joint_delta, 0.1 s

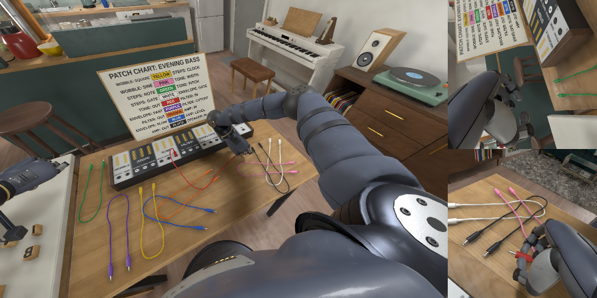R joints 85 27 -117 74 -85 103 35, 497 -291 36, 12 -35 -93, -95 -32 0, 1, tips 18 35 106, 19 56 108, 7 45 63, -10 42 57, -22 41 51. L joints 77 86 -93 114 47 -22 -22, 559 404 175, 66 38 -64, -50 87 0, 10, tips 18 -29 106, 18 -65 107, 6 -43 74, -10 -40 66, -22 -39 60. Torso joints 659. Base. Camera 120 -28 604, 58 -24 -78, -38 -93 0

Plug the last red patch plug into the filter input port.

R496522549467569499470499t501507496i501492495m500500500r499501499l500501499 L500500500500500500500501t500500500i500500500m500500501r500500500l500500500 B500500500
